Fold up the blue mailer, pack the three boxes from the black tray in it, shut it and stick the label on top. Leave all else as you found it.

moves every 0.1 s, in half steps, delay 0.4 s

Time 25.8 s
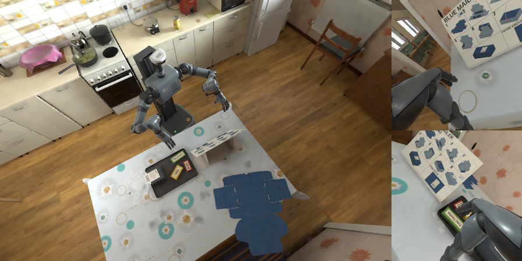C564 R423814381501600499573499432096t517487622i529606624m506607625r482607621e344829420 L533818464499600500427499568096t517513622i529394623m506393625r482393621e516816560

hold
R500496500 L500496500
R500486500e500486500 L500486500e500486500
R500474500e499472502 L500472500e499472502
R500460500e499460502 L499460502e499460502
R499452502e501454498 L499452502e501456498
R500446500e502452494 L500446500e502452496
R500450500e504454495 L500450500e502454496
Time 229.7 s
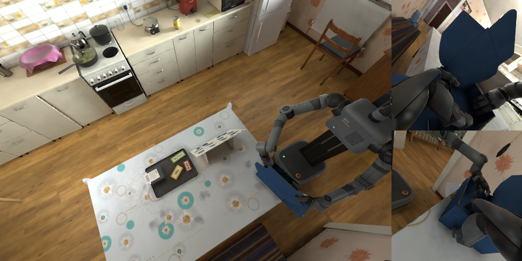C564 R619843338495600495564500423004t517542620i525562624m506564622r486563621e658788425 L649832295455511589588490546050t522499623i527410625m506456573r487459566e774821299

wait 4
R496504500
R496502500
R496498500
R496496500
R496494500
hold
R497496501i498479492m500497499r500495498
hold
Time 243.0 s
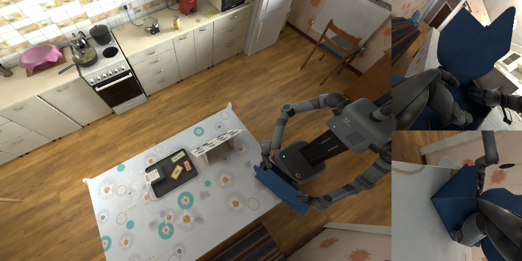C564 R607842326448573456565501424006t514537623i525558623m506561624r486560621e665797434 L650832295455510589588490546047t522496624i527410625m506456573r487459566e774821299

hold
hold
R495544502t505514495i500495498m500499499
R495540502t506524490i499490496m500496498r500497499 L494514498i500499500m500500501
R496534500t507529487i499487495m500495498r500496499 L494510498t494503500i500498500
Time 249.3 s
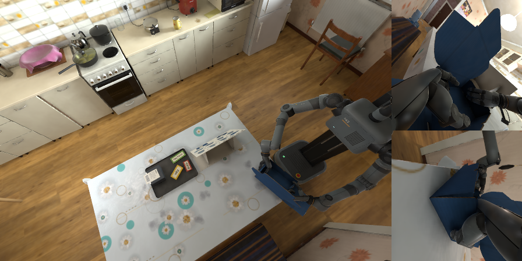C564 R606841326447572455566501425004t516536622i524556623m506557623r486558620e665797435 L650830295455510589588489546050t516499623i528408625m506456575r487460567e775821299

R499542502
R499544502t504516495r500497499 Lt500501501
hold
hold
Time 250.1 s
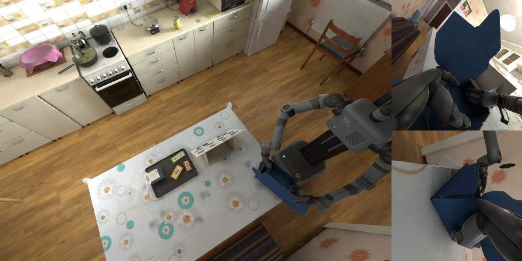C564 R607842326448573456565502424005t514535622i524556623m506557623r486558621e665797435 L650830295455510589588489546052t516501624i528408625m506456575r487460567e775821299

R499534502m500498500
R499526502
R499518502
R501512503
R501506503494498500500 Lt500499500
R501502503492498499500
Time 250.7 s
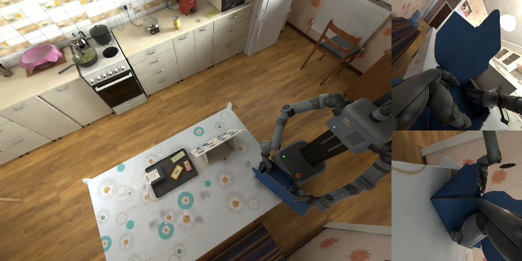C564 R607842326448574457565502424005t514535622i524556623m506557623r486558621e665797435 L650830295455510589588489546052t517500624i528408625m506456575r487460567e775821299

R499502502491498496500t504516494
R498500504491498496500
R498502504491498496500 Lt499499499
R499504502491498496500
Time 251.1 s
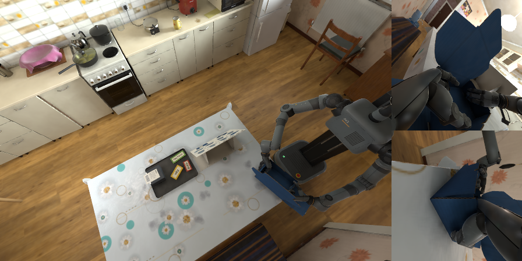C564 R607842326448574456566501425005t515535623i524556623m506557623r486558621e665797435 L649830295455510589588489546052t517501624i528408625m506456575r487460567e775821299

R499508502491498496500 Lt498499499
R499516502i500496499
R499522502
R498526504t503517494
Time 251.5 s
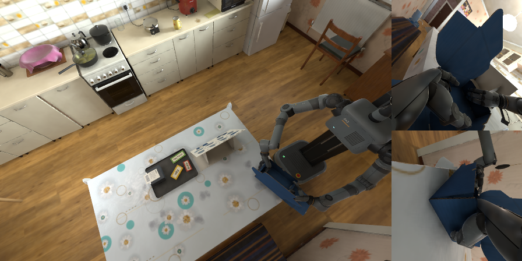C564 R606842327450573453565496425005t515535623i524555623m506558624r486558621e666798436 L649830295455510589588489546052t518500624i528408625m506456575r487460567e776821299

R498532504r500496498 Lt498500501
R498534504t504516494i500496498
R498536504
R498538504r500497499
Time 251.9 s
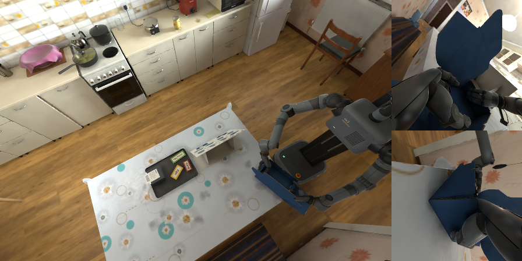C564 R607842326451573452565494424005t515534623i524555623m506557623r486559621e666798435 L650830295455510589588489546051t517500623i528408625m506456575r487460567e775821299

R498538504
hold
hold
hold
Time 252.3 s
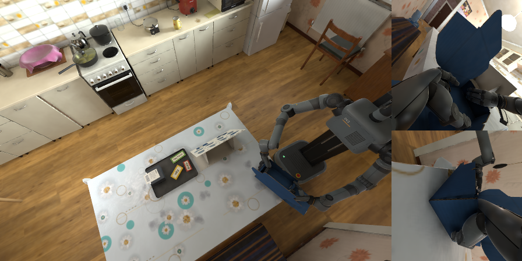C564 R607842326452574453565494424005t514534622i524555623m506557623r486559621e666798435 L650830295455510589588489546052t517500624i528408625m506456575r487460567e775821299

Rt506525491i499492497m500496498r500496499
R498540504t507528488i499490495m500495497
Rt507529487i499489495m500493497r500495498
R498542504
R498544504
hold
Lt499500499
hold
R498544504
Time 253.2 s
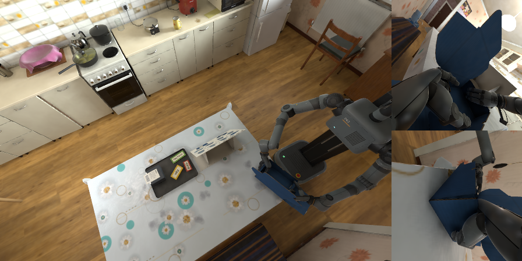C564 R607842327452574453565494424004t513535622i524554622m506557623r486559621e666798435 L650829295455510589588489546051t517500624i528408625m506456575r487460567e775821299

hold
Lt499501500
hold
Lt499501500
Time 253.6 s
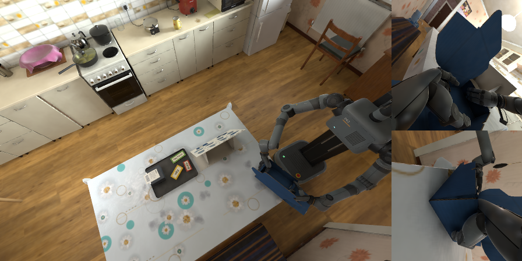C564 R607842327452574453565494424004t513535622i524554622m506557623r486559621e666798435 L650829295455510589588489546051t517499623i528408625m506456575r487460567e775821299

hold
Rt505522492i499492497m500495498r500497499 Lt499501500
Rt502508498i500497499m500498499r500499500
Rt500499500i500501500m500501500r500501500
Rt500499500r500501500
Rt501499500i500502500m500502500r500502500
Rt501499499i500503500m500503500r500503500
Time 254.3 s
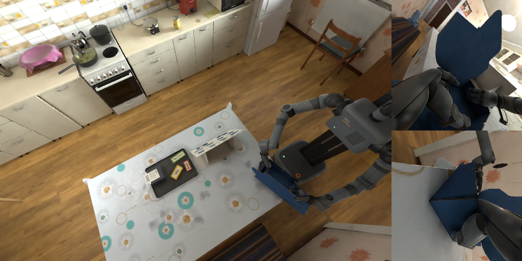C564 R607842327452574453565494424004t513535622i524554622m506557623r486559621e666798435 L650829295455510589588489546052t517500623i528408625m506456575r487460567e775821299

Rt501498499i500504500m500504500r500504500
Ri500502500 Lt500500501
Rt501499500m500502500
hold
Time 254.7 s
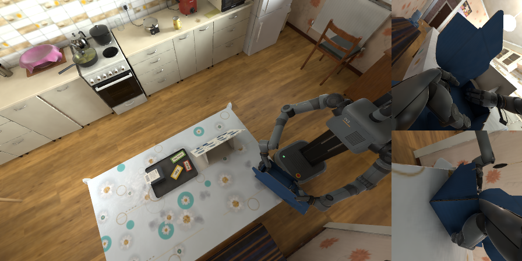C564 R607843326453575453565493424009t512531623i524556622m506558623r486560621e666798434 L650830295455510589588489546052t516501623i528408625m506456575r487460567e775821299

R496536505 Lt500499500
Rt501499501i500503501m500502501r500502500
Rt502499501i500505502m500503501
R496534505t503499501i500506502
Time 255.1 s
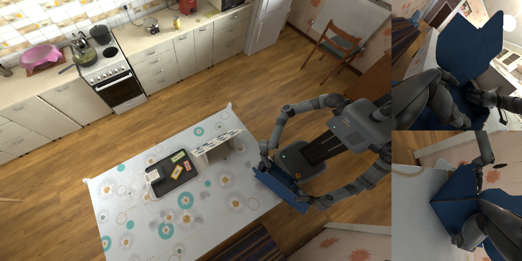C564 R607843326453575453565493424014t513529622i525558622m506562623r486564621e666798434 L650830295455510589588489546052t516501624i528408625m506456575r487460567e775821299

hold
R496532505
Ri500501500 Lt500499499
R494528504
R494522504
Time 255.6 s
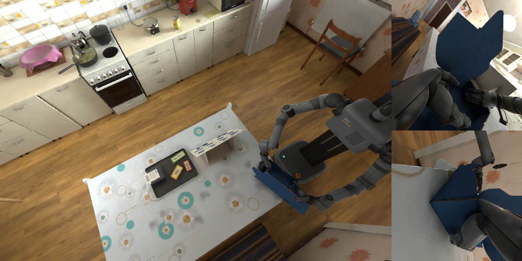C564 R607843326453575453565493424019t515528623i525563624m506564624r486566621e666798434 L650830295455510589588489546052t516500624i528408625m506456575r487460567e775821299

R496516505
R496510505 Lt500501500
R496504505
R496498505
R497496501495498502500
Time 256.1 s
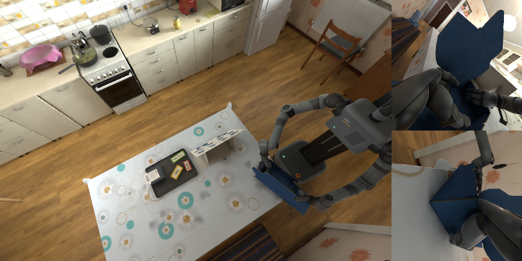C564 R607843326453575453565493425020t516528623i525565624m506565624r486566621e666798434 L650830295455510589588489546051t517499623i528408625m506456575r487460567e775821299

R498496499
Lt500500501
hold
hold
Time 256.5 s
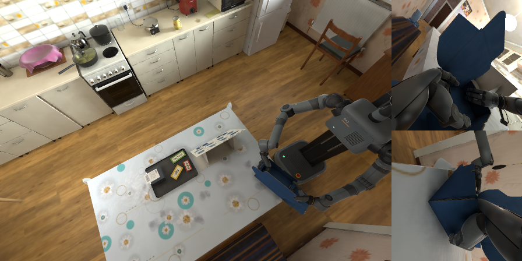C564 R607842327453574452566493425020t516528623i525565624m506565624r486566621e666798436 L649830295455510589588489546051t517500623i528408625m506456575r487460567e775821299

hold
hold
hold
hold
hold
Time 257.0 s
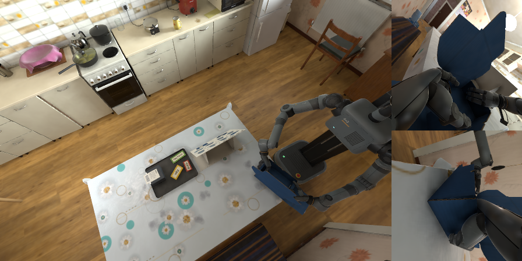C564 R606841327452573450566492425021t517528623i525565624m506565624r486566621e666798436 L649830295455510589588489546052t517500624i528408625m506456575r487460567e775821299

R500498500
hold
R500500500
Rt501501500
Rt500500501i500496500m500496500r500495500
R501500498499500502500
R498498499500498504500t500501500i500498500m500499500r500495500
R498498499500496506500t501510498i500497499m500499500r500496500 L500502500
R496498500499496508500t502519495i499493498m500497499r500499500
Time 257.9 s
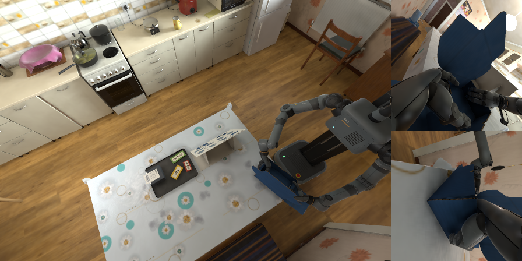C564 R606841327452573450566492425021t517528623i525565624m506565624r486566621e666798436 L649830295455510589588489546052t517500624i528408625m506456575r487460567e775821299

R496496498499496508500t502524492i499489496m500494498r500497500
R496496498499496508500t502519493i499492497 Lt500500499
R496496498497494507500t501510497i500497499m500498500r500496499
R496496500497494507500t502518494i499493498m500496499r500494498 L500502500
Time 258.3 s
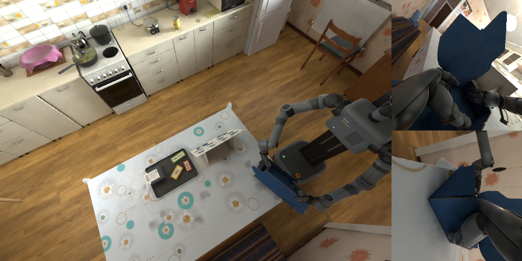C564 R606841327451571449568494427014t517531623i525560624m506562624r486559621e666798436 L649830295455510589588489546052t517500624i528408625m506456575r487460567e775821299

R496496500497496507500t503526488i499488495m500494497r501493497 Lt499500500
R496496500497496507500t503527487i499487494
R498498499t503528487i499486494m500493497 L500504500
Rr500495498 Li500500499
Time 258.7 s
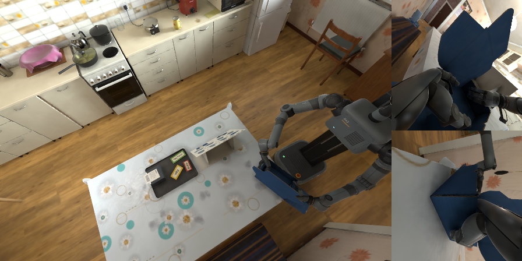C564 R605840326449568447570498428005t518536623i524557623m506559623r486559622e666798436 L649830295455510589588489546051t517500623i528408625m506456575r487460567e775821299

hold
L501506498
Lt499499500
Li500498500
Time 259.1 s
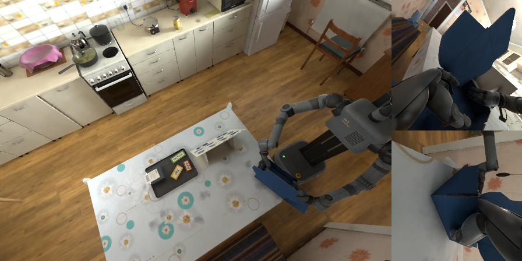C564 R604839326447566447571501430004t518537623i524556623m506558623r486558621e666798436 L649830295455510589588489546052t517500623i528408625m506456575r487460567e775821299

R501500503497500503500 L500506500501502498500
R507500509497504503500 L500506500501504498500t498500500
R513500516497508501500e511504532 L500506500503508499500
R520500519496510500500e515506538 L502506501503514499500
R523502522495514502500 L502506501501516498500
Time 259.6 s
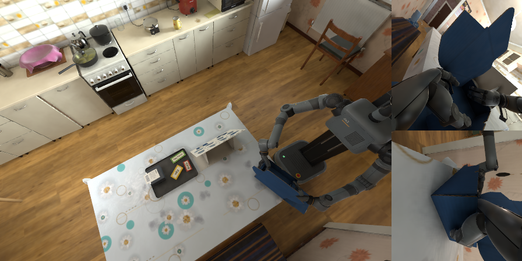C564 R604839326447566447571500430004t518536623i524556623m506558623r486558621e666798436 L649830295455510589588489546051t517500623i528409625m506456575r487460567e775821299

R525500523497516503500 L502504501500516500500
R527498524497514503500 L502504501502516501500
R527500524497514503500 L502504501503516499500t498500500
R527500524497516501500 L501502503503518499500
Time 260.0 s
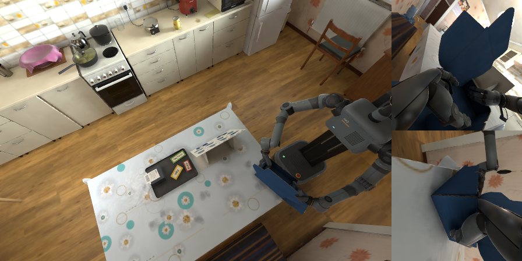C564 R606839329444566450568501426004t518536623i524556623m506557623r486558621e668798441 L649830295460510591590489541051t517500624i528407625m506456575r487460567e773820297

R525498523497516501500 L498500504500518500500
R523500522497516501500 L498500504500516500500
R518500518499514502500 L498500504500512500500t501500500
R514498512500510500500 L499498502500508500500i500501500
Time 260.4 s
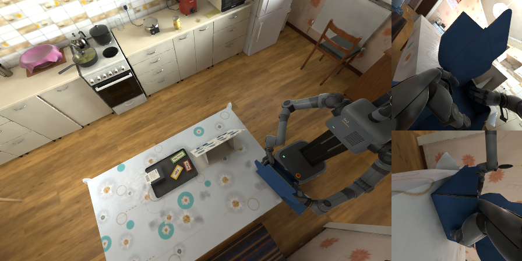C564 R612840335438565457558501418004t517537623i524556623m506557623r486558621e674801449 L650831296472510595595489529051t516500624i528407625m506456575r487460567e769819294

R508498507500506500500 L502500501500506500500
R503500503 L500500500
hold
hold
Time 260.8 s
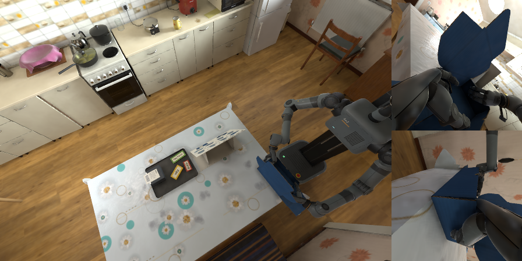C564 R616839339434565463549500413004t516537622i524556623m506558623r486558621e682806453 L650831297483510598598489519051t515500624i528407625m506456575r487460567e764817291

hold
Rt503515495i499493498m500497499r500498499 L502498501
R499500497t500501500i500499500m500499500r500499500 L502494501
R497500497498498499500t500499500i500501500m500501500r500501500 L500484500
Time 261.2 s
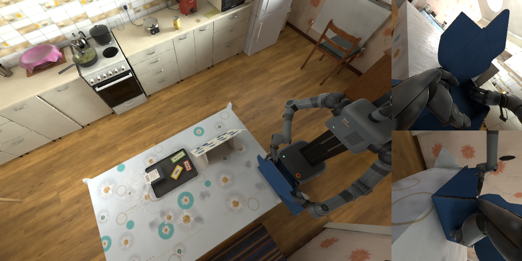C564 R618839341432565465546501411004t516537622i524556623m506558623r486558621e684807454 L650831297486510598598489515051t516500624i528408625m506456575r487460567e763816290

R495500496t500499500i500502500m500502500r500502500 L500476500
R494502498500498500500t500499500i500502500m500503500r500503500 L500466500
R495500496500496500500t500501500i500500499m500500499r500501500 L501460498500498500500t500498500i499504500
R495498496501496498500t500495499i500505500m500505500r499506500 L505462489496494500500t500495500i499507500
R494492498505498493500t501487500i501512501m500511501r499512500 L511468479488486502500
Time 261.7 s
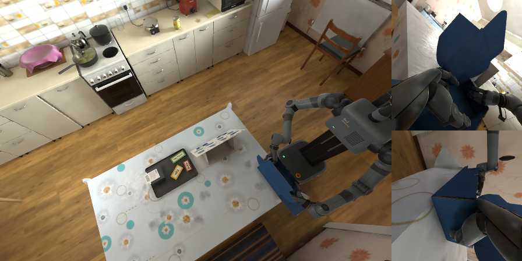C564 R617839340433565465546500411007t516534623i524557624m506558624r486558621e683807454 L651829297486510598598489515051t516500624i528408625m506456575r487460567e763816290

R498480499509498484500t501483500i501516501m500515501 L519480469484480502500t500495500i499506500
R502470501513500477500t500488501i501511501r499510500 L525486460480474501500t500496500
R502464501516500472500t500495500 L525490459478472502500t500496500
R502460501517500468500t500499500i500502500 L525492460477472504500t500499500i500498500
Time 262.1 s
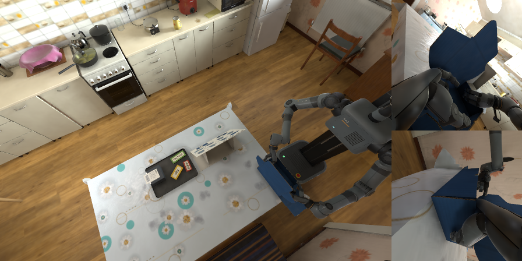C564 R616839340433565463548500412009t516533623i525559623m506560623r486561621e681806453 L651823296485511598598489516049t516499624i528410625m506456575r487460567e766816289

R500456500519500469500 L525496465476478505500
R500454500519500469500 L526502472473486504500
R498452499518500466500 L526510483470494505500
R500452496517500468500t500498500i500503500m500503500r500503500 L525514491467500506500
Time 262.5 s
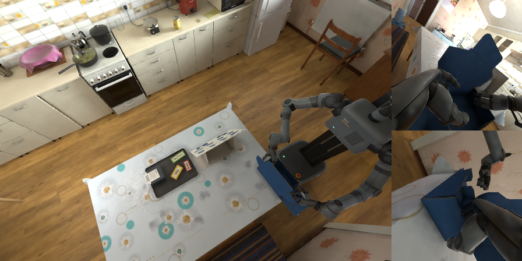C564 R617834340445578469549500413041t517518623i526575625m506575624r485575621e674801451 L655819288466525591593494536039t517493624i527417625m506456575r487460567e777815288

R506462485516500472500 L526518495465504507500
R512474475515502474500 L527520496463506507500
R520490461513504479500 L527518496465508505500
R525502450509504482500 L527518496465508505500
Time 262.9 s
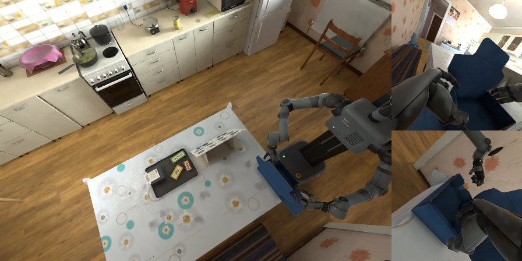C564 R617825340466592481549500413041t517518623i526575624m506575624r485576621e664793444 L660820281455541579588506547040t517492624i527415625m506456575r487460567e786815290

R524518451508504486500 L527520496465506507500
R520534461506502490500 L527518498463506507500
R513554477502502494500 L529518499464506505500
R506570490 L529520499464506505500
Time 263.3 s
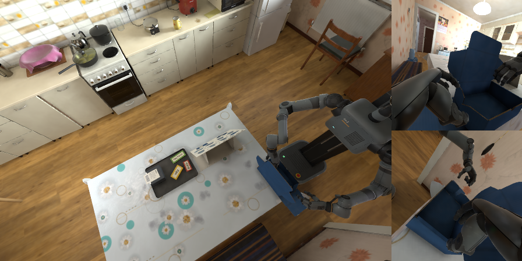C564 R620819337482598491548500412046t517516623i526578624m506578624r485578621e659788434 L665824279455557569589521541040t517492624i527415625m506456575r487460567e792814290

R503576499500500500500 L527520498465506507500
R502568501 L527520498465506507500
R500550500 L527520498465506505500
R502540501 L529522497464506505500
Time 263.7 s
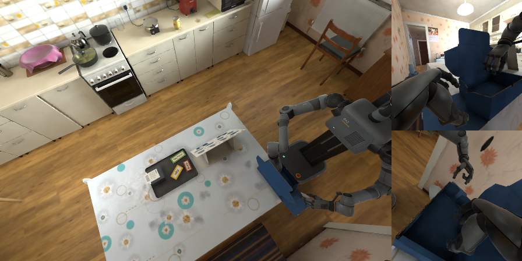C564 R625825327492600497546501411046t517516623i526578624m506578624r485578621e659789425 L671828278454571553589535530040t517492624i527415625m506456575r487460567e798812291

R500530500 L529520497463506507500
R499522502 L529520499465508507500
R499518502 L527522498465508505500
R499520502 L525524497465506505500
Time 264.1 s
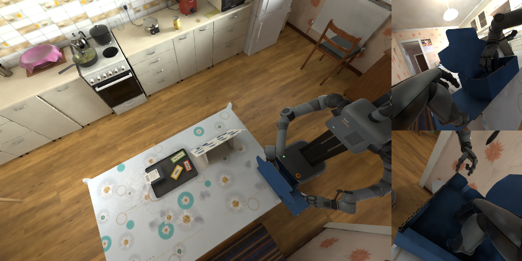C564 R625841327492600497546501411046t517516623i526578624m506578624r485579621e662793424 L678834276452582532588546513040t517492624i527415625m506456575r487460567e805810294

Ri500501501 L525524497465506505500
R498520504503500499500i500502501 L526524495465506505500
L526524495463506507500
L525526497463506507500
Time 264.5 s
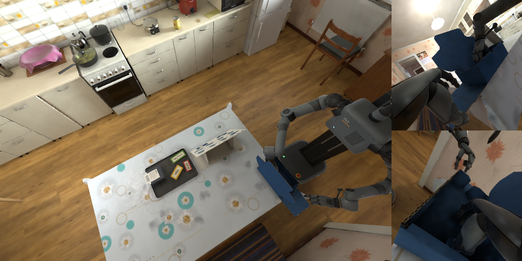C564 R626844326492600495546500411046t517515623i526577624m506578624r485579621e662795423 L684838275449585511585552495040t517492624i527415625m506456575r487460567e812807296

Rt500500501i500503501 L527526498465506505500
L526524495465506505500
L524524495465506505500
L524526495465506505500
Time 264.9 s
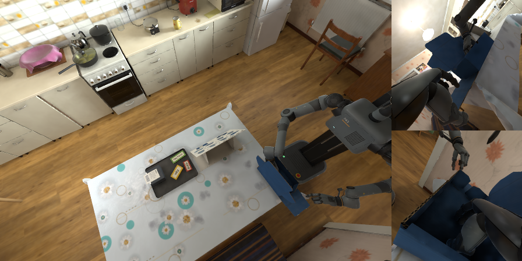C564 R626844326493600495546499411046t517515623i526577624m506578624r485579621e662795423 L690843274444583490582552477040t517492624i527415625m506456575r487460567e819802298

Rt501499500i500504501 L517522494465506507500
L508516490463506507500
L500512489464506505500
Ri500505501 L496510490464506505500
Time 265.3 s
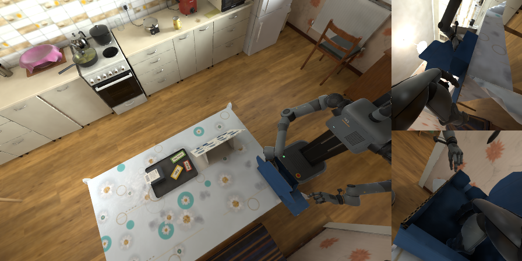C564 R626844326493600496546499411046t517515624i526577625m506578624r485579621e662795423 L696848272440575472578548460040t517492624i527415625m506456575r487460567e825796297

L494510489465506507500
L493508486465506507500
Ri501506500 L493508486465506505500
L494510487465506505500
